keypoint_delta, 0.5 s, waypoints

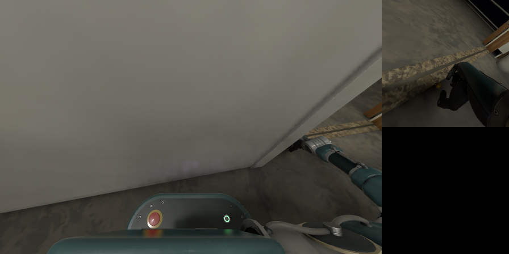R 599 689 354, -6 100 7, 72 0 70, 19, tips 17 23 106, 17 71 108, 6 44 74, -10 40 66, -22 39 60. Base. Head 0 54. Camera 725, 0 81 59, 100 0 0

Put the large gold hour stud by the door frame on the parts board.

R498508509502501504496501498t500500500m500500500r500500500l500500500 B500500500
